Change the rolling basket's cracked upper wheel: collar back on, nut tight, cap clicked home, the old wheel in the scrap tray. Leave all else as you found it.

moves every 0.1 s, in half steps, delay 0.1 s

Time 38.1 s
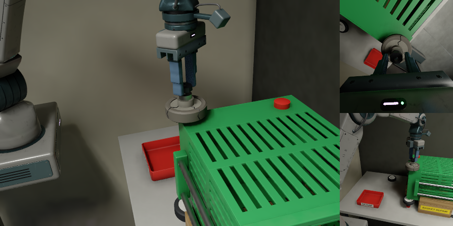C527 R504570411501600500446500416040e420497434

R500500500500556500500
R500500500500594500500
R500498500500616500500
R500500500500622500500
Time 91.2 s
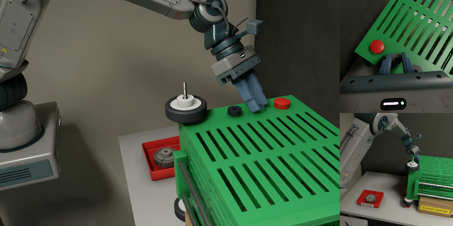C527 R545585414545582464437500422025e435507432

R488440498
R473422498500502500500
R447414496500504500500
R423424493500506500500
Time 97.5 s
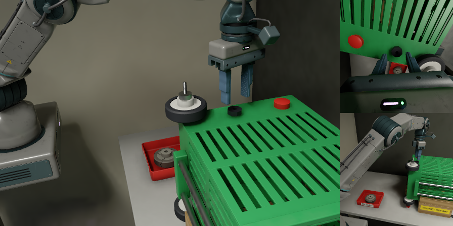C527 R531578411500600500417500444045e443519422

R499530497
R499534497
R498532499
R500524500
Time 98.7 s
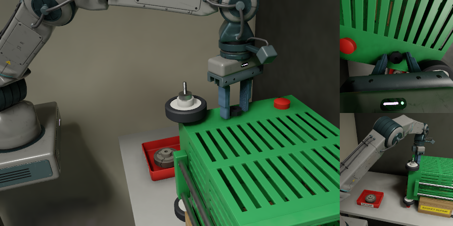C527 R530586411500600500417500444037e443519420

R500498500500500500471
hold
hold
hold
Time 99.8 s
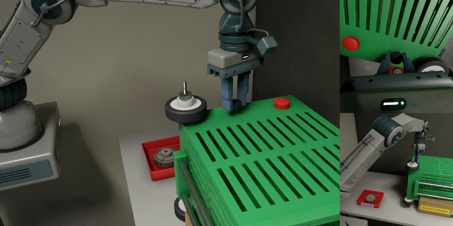C527 R529578411500600500417500444029e441516422

R431416500500486500500
R412430500500484500500
R406446498500482500500
R420470501502484501500e424452504
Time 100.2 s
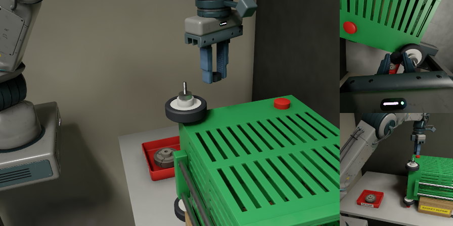C527 R515563411501600500423500436029e425503424

R442492499501488502500
R469516499
R487526500
R498520501
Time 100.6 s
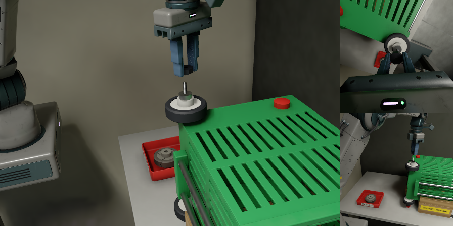C527 R504562411500600500428500431029e418499424

R501508498
hold
hold
R500500500
R500502500
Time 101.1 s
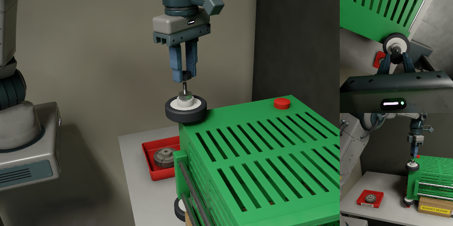C527 R504564411500600500428500431029e418499424

R500506500
R501508498
R501508498
R500508500
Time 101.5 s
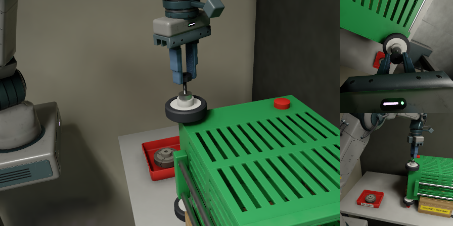C527 R505565411500600500428500431029e418499423

R500508500
R500508500
hold
hold
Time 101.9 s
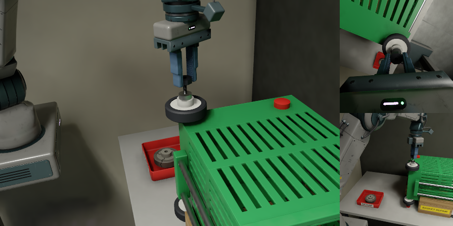C527 R505566411500600500428500431029e418499423

hold
R500508500
R500516500
R500522500
R500520500500508500500
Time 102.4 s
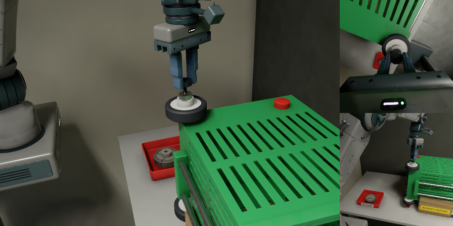C527 R504569411500600500428500431029e418499423

R500512500498546499500
R502504501499588497500
R502504501498616499500
R502504501498622499500
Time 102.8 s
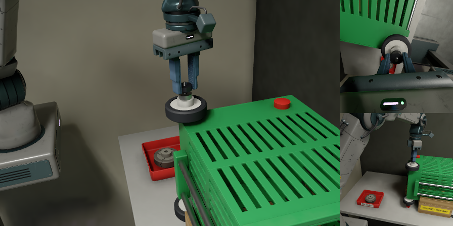C527 R504570411500600501407500464029e419499426

R502502501498622499500
R502502501498622499500
R502502501498622499500
R502502501498622501500
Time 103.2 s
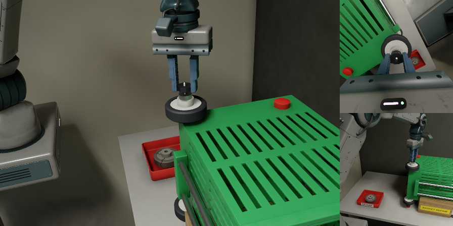C527 R504570411500600501411500545029e420498430

R502502501498622501500
R504502501498624501500
R504502499498624501500e506500514
R504502499498622501500
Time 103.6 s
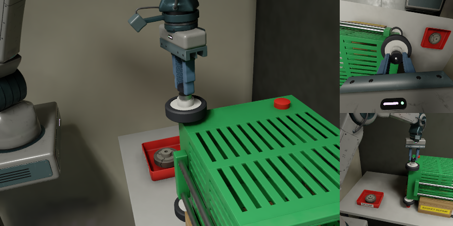C527 R504570411500600500474500596029e421497434

R504502499498622499500
R503502499498622499500
R503502499498622499500
R503502499497622501500
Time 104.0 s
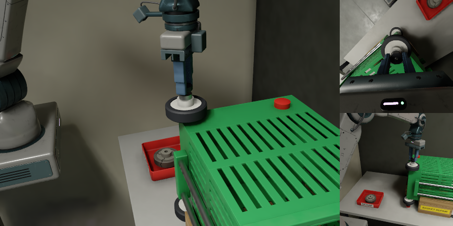C527 R504570411500600501553499585029e422497438

R503502499497624501500
R503502499497624501500
R503502499497622501500
R503502499497622501500
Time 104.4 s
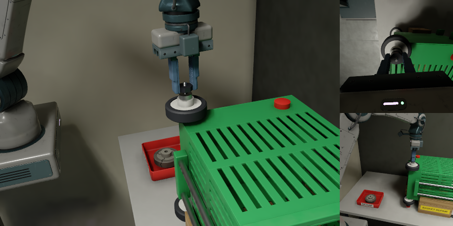C527 R504571411501600501599499517029e423497441

R501502498499622502500
R501502498499624502500e509502511
R501502498499622502500
R501502498499622502500
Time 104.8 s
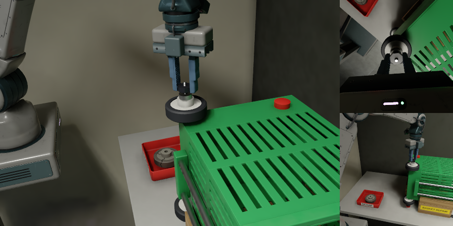C527 R504571411501600500578500438029e424497444

R501502498499622502500
R501502498499616502500
R500502500499582502500
R500502500499544502511
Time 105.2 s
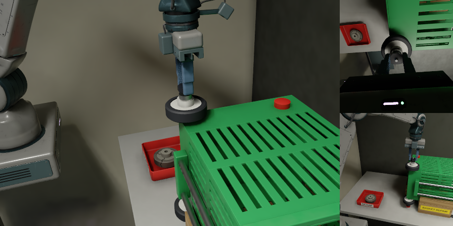C527 R505571411501600500510500400029e426497448

hold
hold
R500500500500494500500
R498500499500480500500
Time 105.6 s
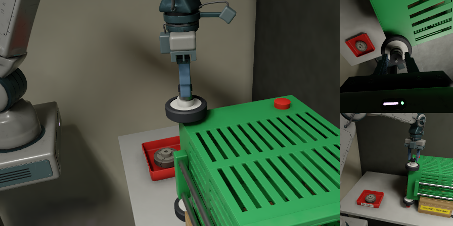C527 R505571411500600500499500400040e426498448

R498500499500444500500
R500498500502406501500
R500498500502384501500
R501500498500378500500
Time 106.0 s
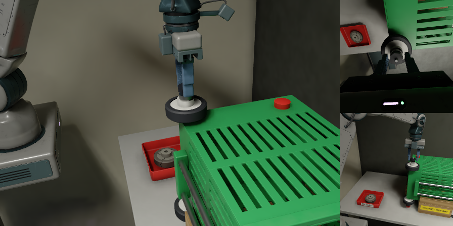C527 R504571411500600500542500409040e425497446

R500500500500378500500
R500500500500378500500
R500498500502378501500e491500476
R500500500502378501500
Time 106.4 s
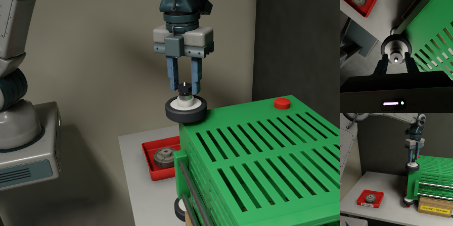C527 R505571411500600500596500471040e424497442

R500498500500380500500
R500500500500380500500
R500500500500378500500
R500500500502378501500
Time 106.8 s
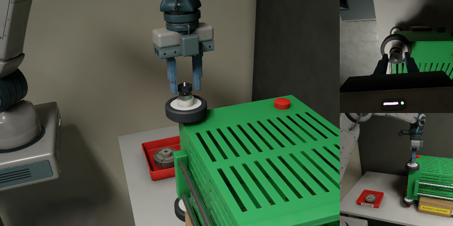C527 R504571411500600500586500551040e422497439

R500500500502378501500
R500500500502378501500
R500500500500378500500
R500500500500378500500
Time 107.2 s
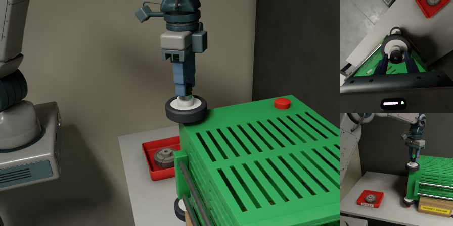C527 R505571411500600500519500598040e421497436

R500500500500378500500
R500498500502380501500e493502475
R500498500502380501500
R500500500500378500500
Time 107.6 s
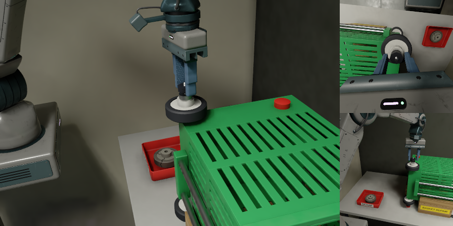C527 R505570411500600500440500580040e420497431

R500500500500378500500
R500500500500378500500
R500498500502380501500
R498500499502378501500
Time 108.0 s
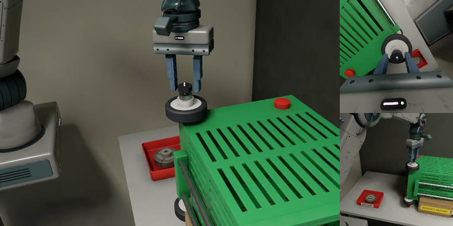C527 R505570411500600500400500509040e419498428

R500500500502378501500
R500500500500386500500e494508473
R500500500501426498500
R500500500501468498500
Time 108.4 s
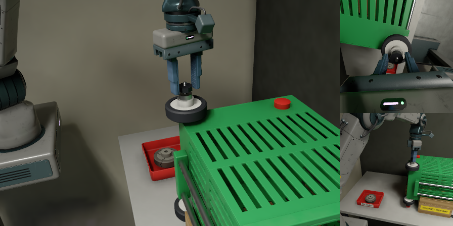C527 R505570411500600500424500435040e418499423

R500500500500494500500
R501500503500500500460
R500500500
hold
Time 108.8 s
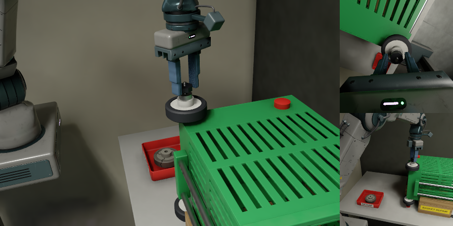C527 R504570411500600500428500431029e418499423

hold
hold
hold
R500500500500546500500
R500500500500594500500
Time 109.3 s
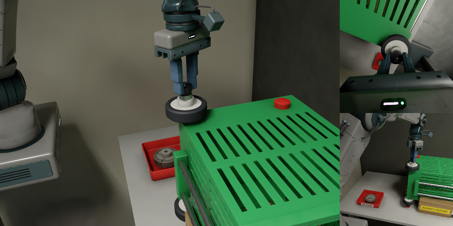C527 R504570411500600500422500437029e418499423

R500500500500620500500
R500500500500622500500
R500500500498622499500
R502500501498622499500
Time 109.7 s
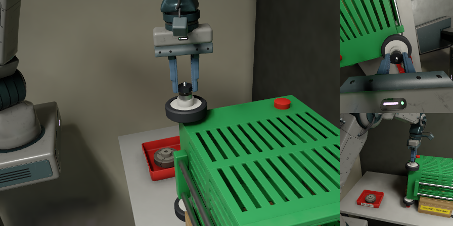C527 R504570411500600500401500516029e419498428

R502500501498620499500
R502500501498622499500
R502500501498622499500
R502500499498622501500
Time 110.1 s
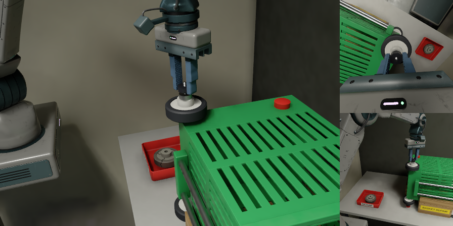C527 R504571411500600500446500584029e420497433

R502500499498620501500
R502500499498622501500
R502500499498622499500e505500512
R502500499498622499500
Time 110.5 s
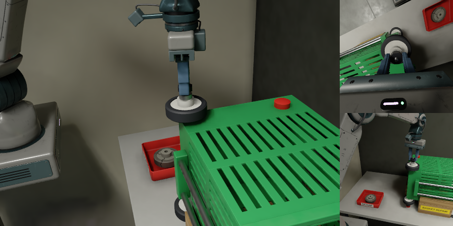C527 R504571411500600501526499597029e421497436

R503498499497622501500
R503498499497622501500
R503498497497622501500
R503498497497620501500
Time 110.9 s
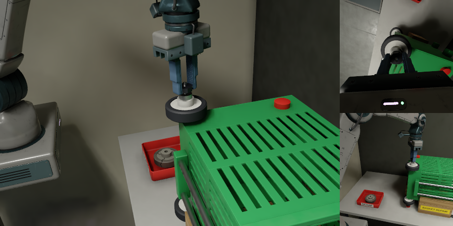C527 R504571411500600501589499546029e422497439

R503498497497622501500
R501498498497622501500
R501498498497622501500
R501498498499622502500
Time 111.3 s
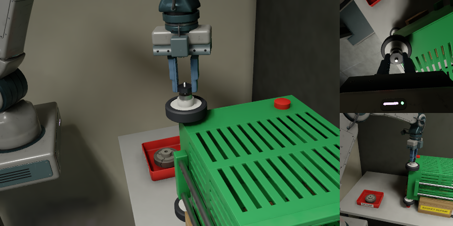C527 R504571411501600500594499465029e424497443

R501498498499622502500
R501498498499622502500
R500498500499620502500e507502511
R500498500499614502500
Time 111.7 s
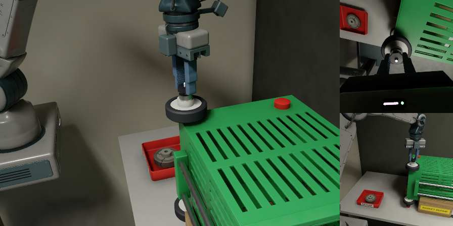C527 R505571411501600500537500407029e425497447

R500498500499582502500
R500498500499546502511
hold
R498500499500502500500
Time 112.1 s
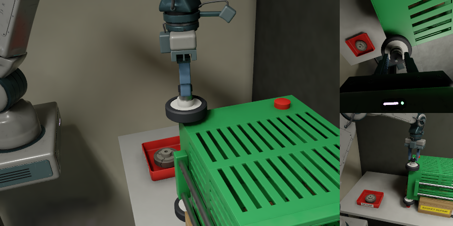C527 R505570411500600500498500400040e426497448

R499502502500492500500
R499500502500480500500
R500500500499444502500
R499500498500406500500
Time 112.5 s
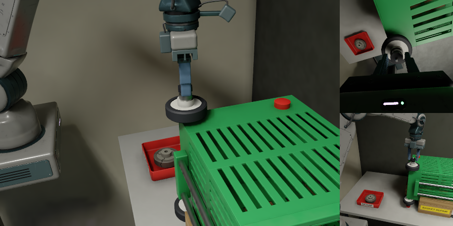C527 R505571411500600500515500401040e426497447

R499500498502384501500
R500500500502380501500
R502500501500378500500
R500500500500378500500
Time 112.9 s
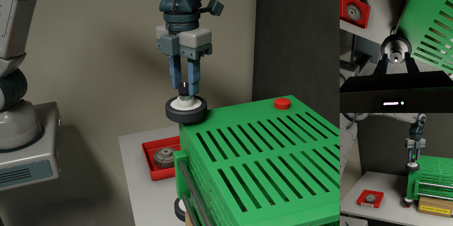C527 R505571411500600500582500443040e424497444

R498498499500378500500
R500500500502378501500
R500500500502378501500
R500500500502378501500
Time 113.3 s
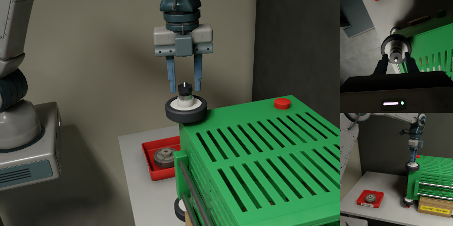C527 R505571411500600500597500523040e423497441

R500500500500378500500
R500500500500380500500e493500477
R500500500500380500500
R498500499502378501500
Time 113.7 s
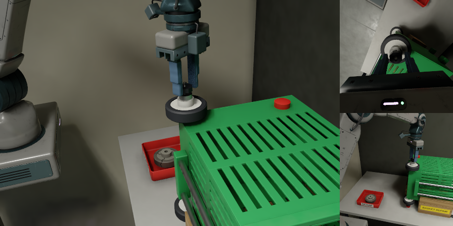C527 R505571411500600500549500587040e422497437

R500500500502378501500
R500500500500378500500
R500500500500378500500
R499500502500378500500
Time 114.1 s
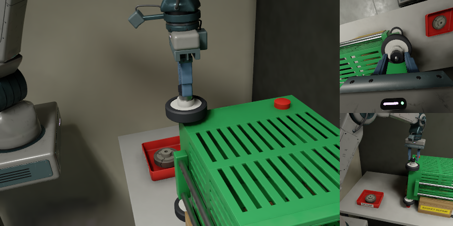C527 R504571411500600500468500595040e421497434

R500500500502380501500
R500500500502380501500
R500500500500378500500
R500500500500378500500e493504475
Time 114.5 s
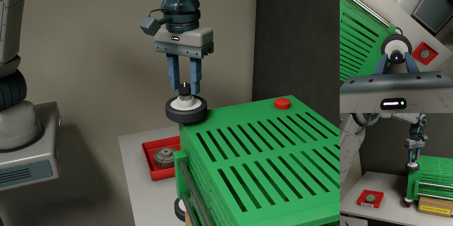C527 R505571411500600500408500540040e420498430

R500500500500378500500
R501500498502378501500
R500500500502378501500
R499500502502386501500
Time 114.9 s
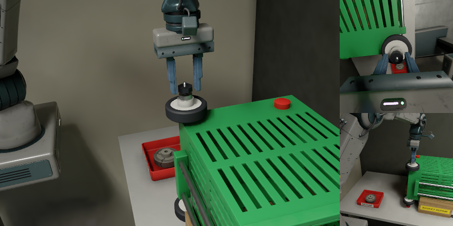C527 R505571411500600500409500458040e419499425

R500500500500426500500
R500500500500468500500
hold
R500500500500500500460
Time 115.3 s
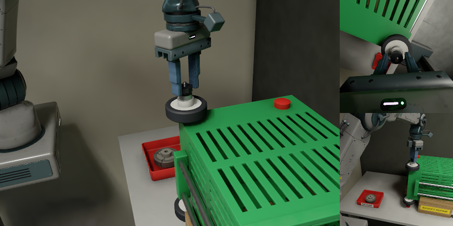C527 R505571411500600500428500430040e418499423

hold
hold
hold
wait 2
R500500500500548500500
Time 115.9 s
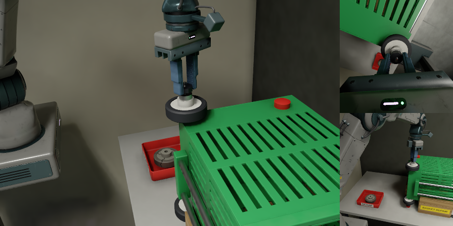C527 R504571411500600500428500431029e418499423

R500500500500594500500
R500500500498620499500
R500500500498620499500
R502500501498622499500
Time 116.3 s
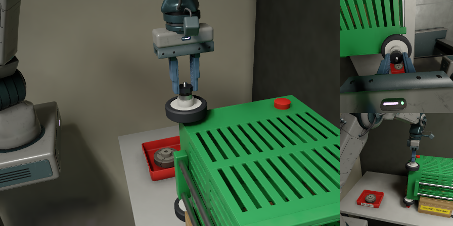C527 R504571411500600500400500495029e419498427

R502500501498622499500
R502500501498622499500e504498516
R502500501498620499500
R502500501498620499500
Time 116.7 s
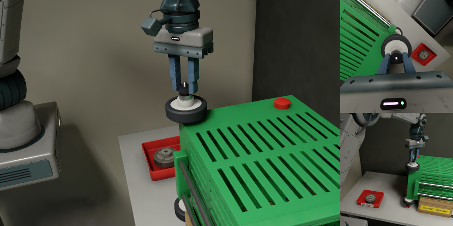C527 R504571411500600501429500570029e420498431

R502500501498622499500
R502500501498622499500
R502500501498622501500
R502500501498622501500
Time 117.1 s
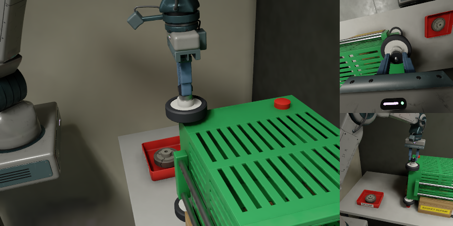C527 R504571411500600501505499600029e421497435

R502500499498622501500
R502500499498622501500
R502500499498622501500
R503500499497622501500
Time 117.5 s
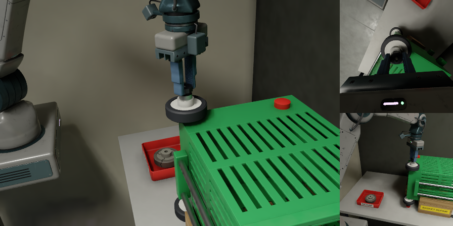C527 R504571411500600501577499563029e422497439

R503500499497622501500
R503500499497620501500e507500513
R501500498497620501500
R500500500499622502500
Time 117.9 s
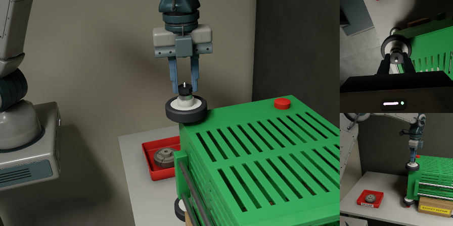C527 R504571411501600500599499486029e423497442

R500500500499622502500
R500500500499622502500
R500500500499622502500
R500500500499622502500
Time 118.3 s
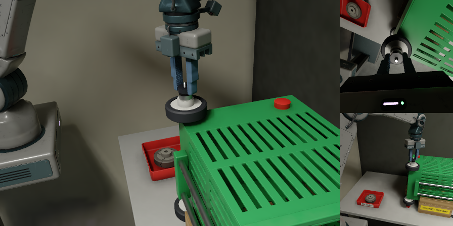C527 R504571411501600500555500417029e425497446

R500500500499616502500
R500500500499582502500
R500500500500544500511
hold
